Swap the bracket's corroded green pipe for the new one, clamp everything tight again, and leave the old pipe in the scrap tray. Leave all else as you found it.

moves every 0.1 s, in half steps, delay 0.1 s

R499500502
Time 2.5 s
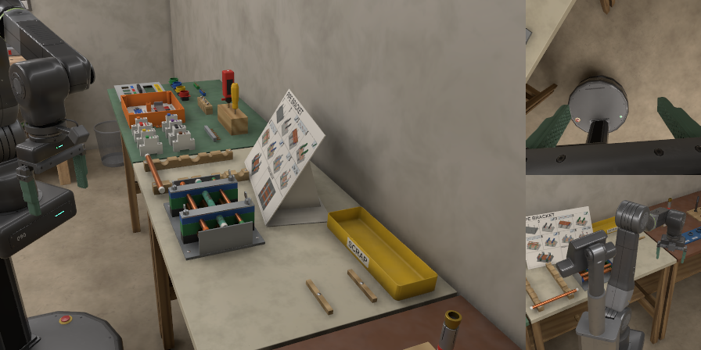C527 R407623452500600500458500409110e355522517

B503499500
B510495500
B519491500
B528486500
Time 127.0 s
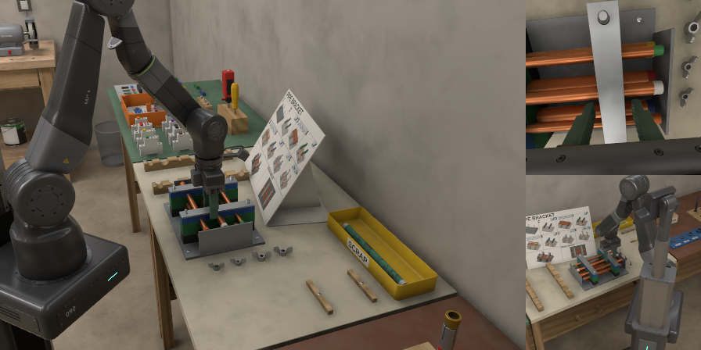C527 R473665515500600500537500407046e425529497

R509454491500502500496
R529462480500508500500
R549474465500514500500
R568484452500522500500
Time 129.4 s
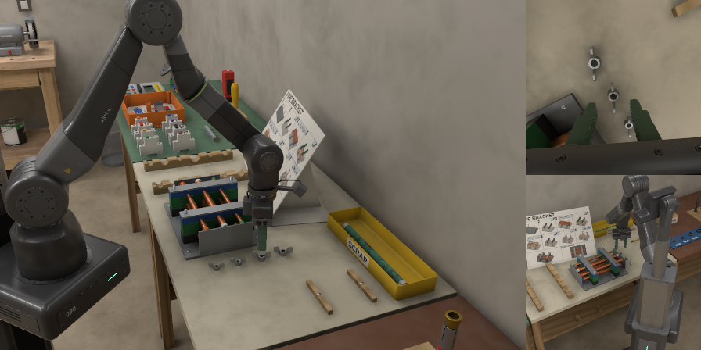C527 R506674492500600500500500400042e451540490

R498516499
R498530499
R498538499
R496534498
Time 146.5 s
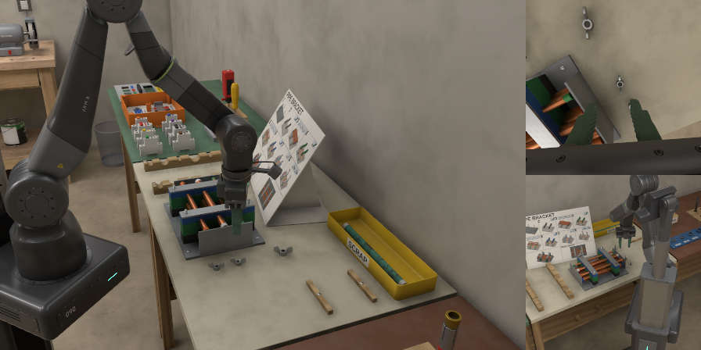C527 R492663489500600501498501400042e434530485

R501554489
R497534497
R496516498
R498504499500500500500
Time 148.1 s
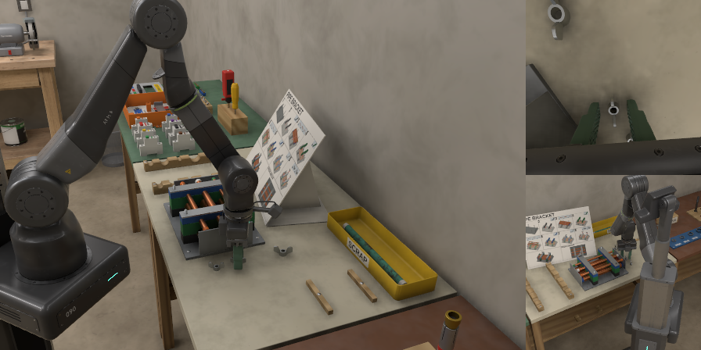C527 R492685487500600500499500400034e453542491

R498498499500500500466
hold
hold
hold
hold
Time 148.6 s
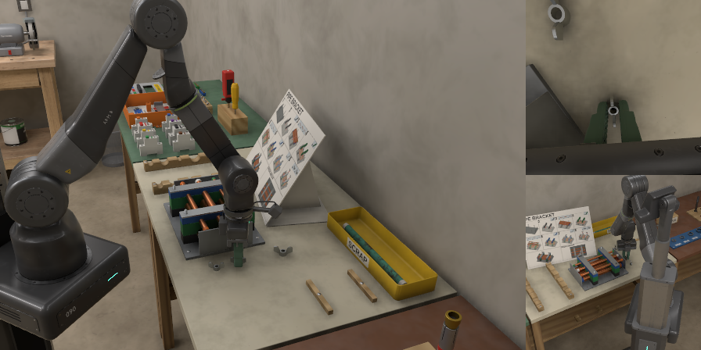C527 R492685487500600500499500400013e453542491

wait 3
R498494499
R498484499
R496468498
R496452498
R496428498500496500500
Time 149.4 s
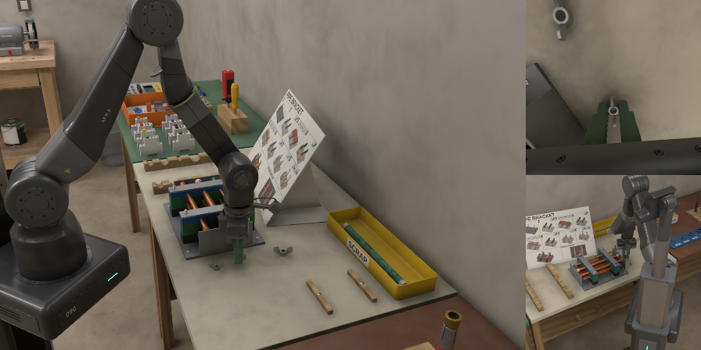C527 R492680487500600500499500400013e448538489

R497408503500492500500
R487406514500488500500
R475418526500484500500
R458438542500484500500
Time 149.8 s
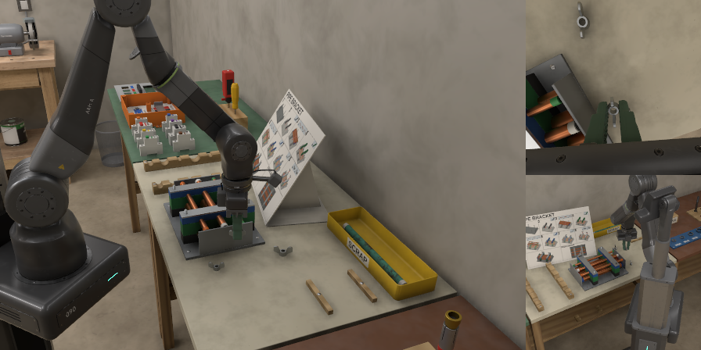C527 R490661489500600500506500400013e431528485

R447458557500484500500
R437478570500484500500
R431492576502484501500
R428498579502484501500
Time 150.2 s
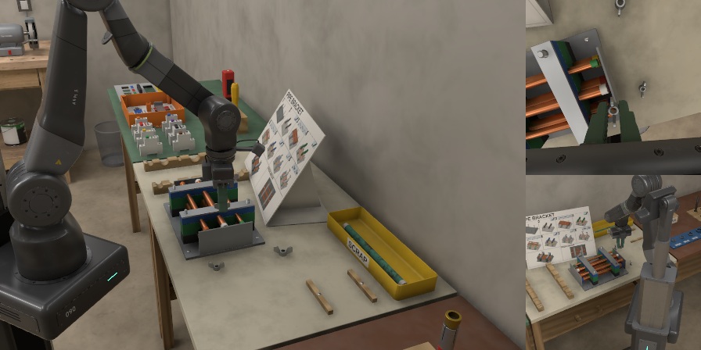C527 R478653503501600499519499402013e418524487

R428500579502484501500
R427500581502484501500
R427500581502484501500
R430500580502486501500
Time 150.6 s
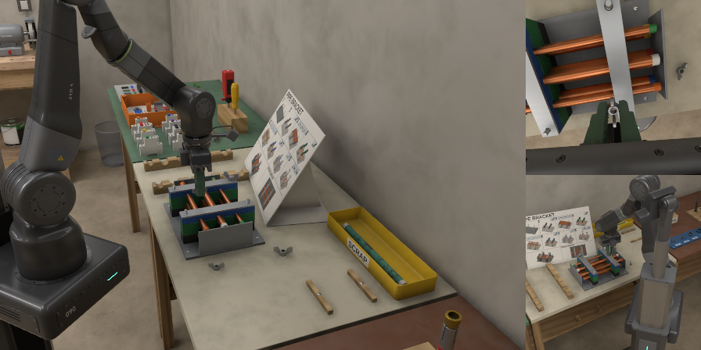C527 R462653521501600500531499405013e410523492

R431502578501490503500
R437508570
R447514557
R468524536
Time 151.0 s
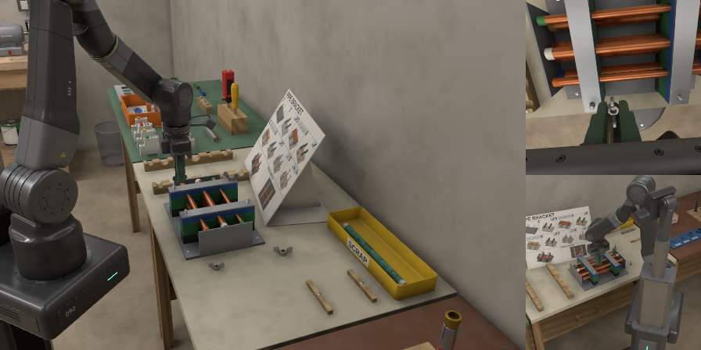C527 R448654538500600499537499407013e406524498

R486530516
R497526503
R501514498
R502508496
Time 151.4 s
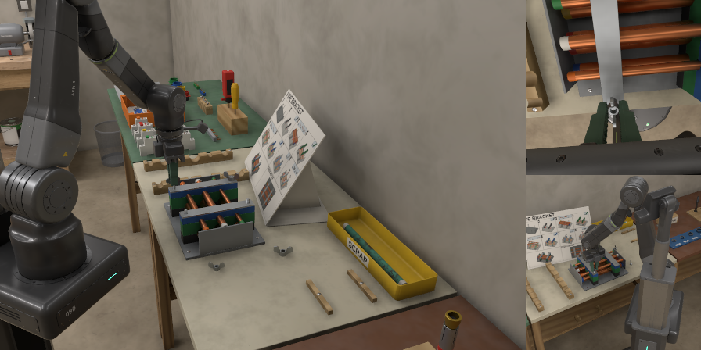C527 R445660541500600500537500407013e407526503

R499508497
hold
R499504497500500500500
hold
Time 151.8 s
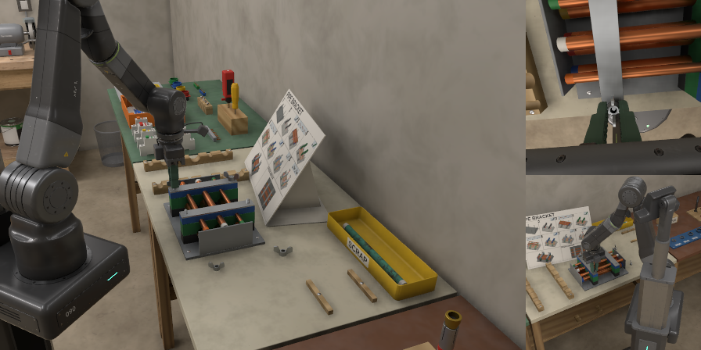C527 R445661541500600500536500407013e408526504

R498500499
hold
hold
R499500497
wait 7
R499500497500500500539
hold
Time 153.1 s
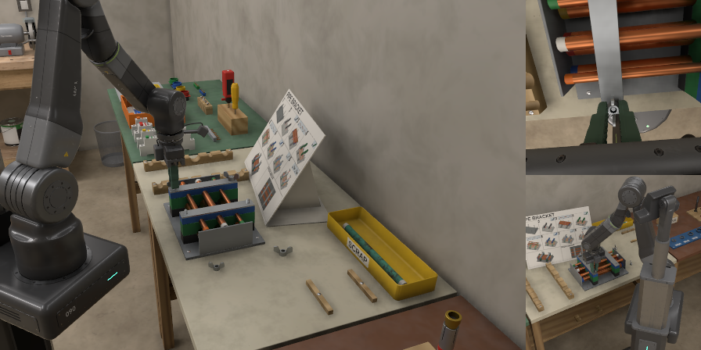C527 R445661541500600500536500407013e408526504

hold
hold
hold
hold
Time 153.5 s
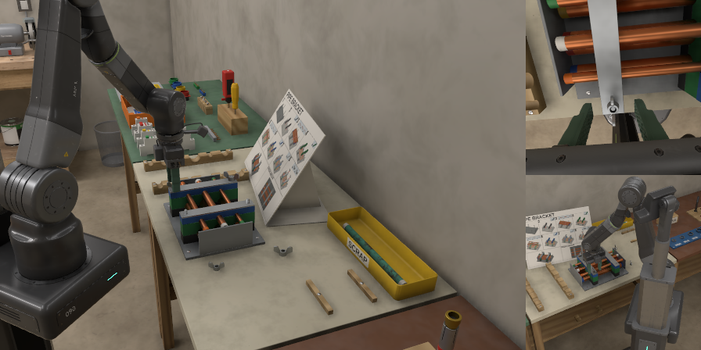C527 R445661541500600500536500407052e408526504

R499498502
R495498511
R486500516
R469500510
R458498505
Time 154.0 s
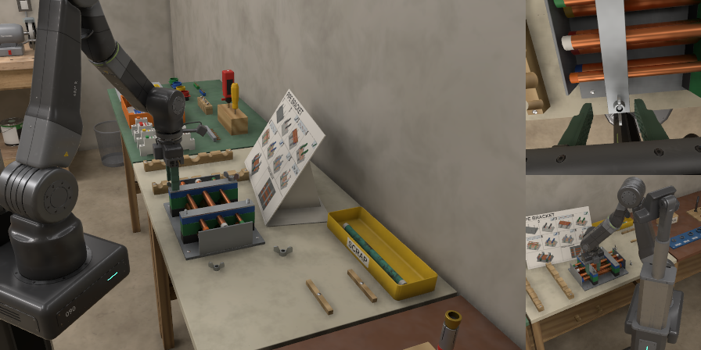C527 R443661544500600500536500407052e406526505

R464498521
R480500537
R507500541
R531500534
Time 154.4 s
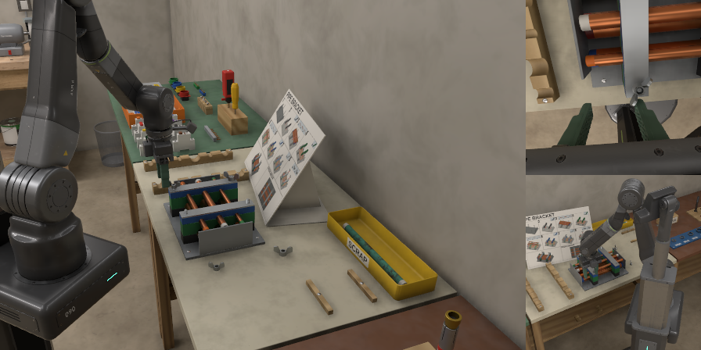C527 R437661549500600499536499407052e404527508

R544500518
R548500500
R538500476
R519500458
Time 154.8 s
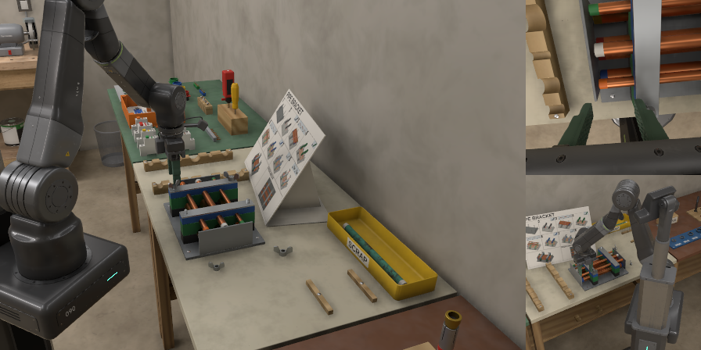C527 R446662552500600500536500407052e409529510

R494498455
R470500460
R455500474
R451500492
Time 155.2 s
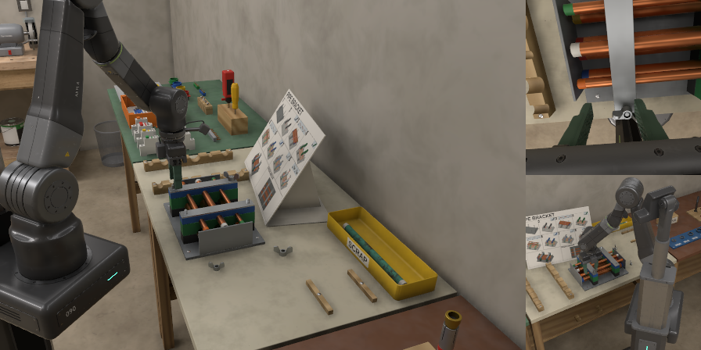C527 R443662544500600500537500407052e406526505

R462500520
R480500539
R507500543
R531500534
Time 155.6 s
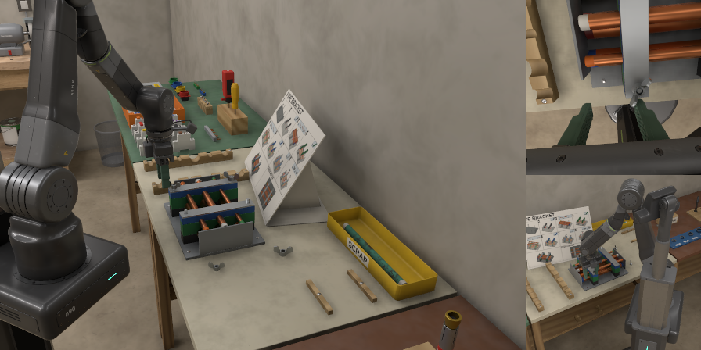C527 R437662548500600500536500407052e404527507

R545500517
R547498500
R538498476
R519500458
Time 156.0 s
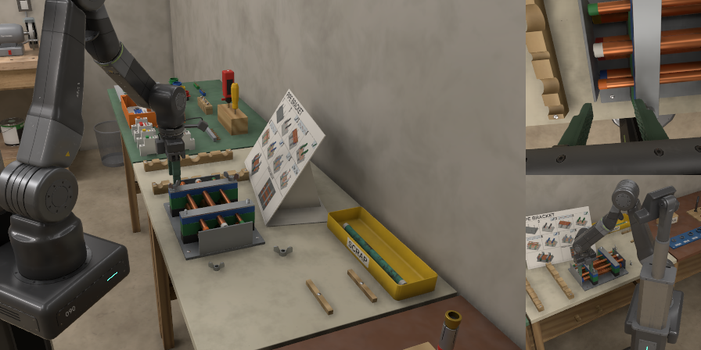C527 R446662552500600500536500407052e409529510

R494500455
R472500461
R456500477
R450500494
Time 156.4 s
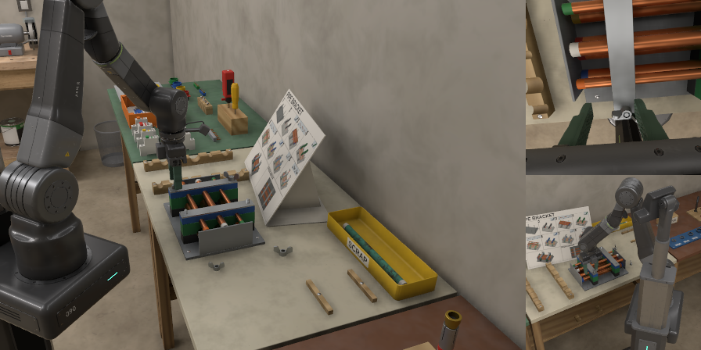C527 R443662544500600500537500407052e406526506

R462500520
R480498539
R507498543
R529500533
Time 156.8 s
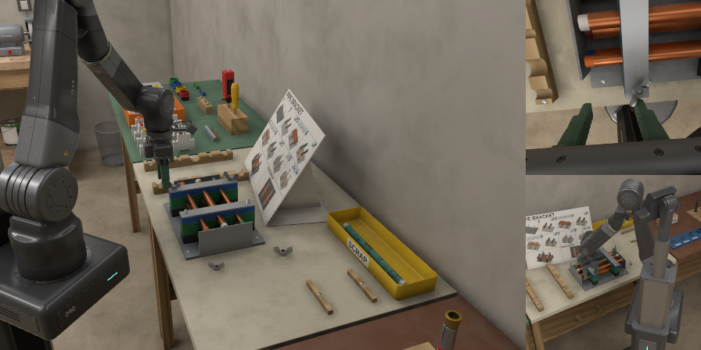C527 R437662549500600500536499407052e404527509

R544500518
R547500502
R538500476
R520498456
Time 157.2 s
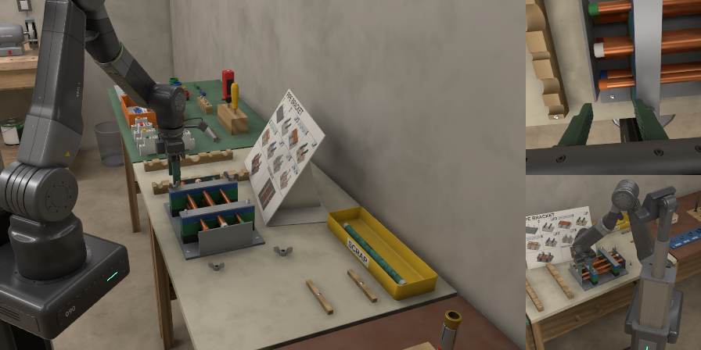C527 R446662552500600500536500407052e409529510

R494498455
R472500461
R456500475
R451500492
